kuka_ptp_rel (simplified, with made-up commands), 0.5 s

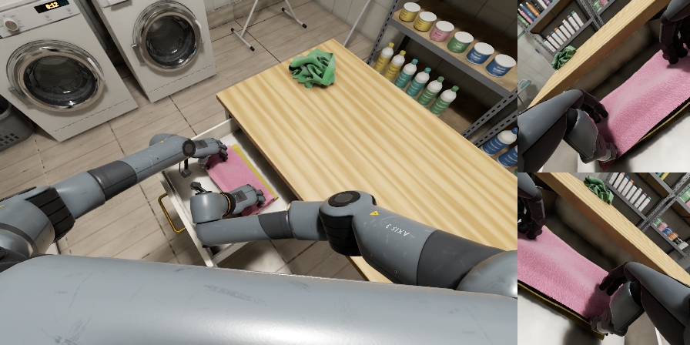R joints 43 -6 -103 58 24 -94 149, 405 76 714, 5 -6 -100, 63 -77 7, 49, tips 17 15 123, 27 80 125, 6 80 125, -16 81 121. L joints 24 42 -53 74 78 -26 -39, 554 204 711, 5 -6 -100, -64 76 -8, 50, tips 16 -14 124, 27 -80 125, 6 -80 125, -16 -81 121. Torso joints 746. Base. Head 5 62. Camera 114 6 1482, 47 4 -88, 9 -100 0

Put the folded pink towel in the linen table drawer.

R: PTP_REL {A1 -0.55, A2 -1.56, A3 -0.90, A4 -3.20, A5 -0.05, A6 1.24, A7 0.03}
R: GRIP(49.9)
L: PTP_REL {A1 0.13, A2 -1.07, A3 0.18, A4 -1.97, A5 1.70, A6 0.30, A7 -2.56}
L: GRIP(50.8)
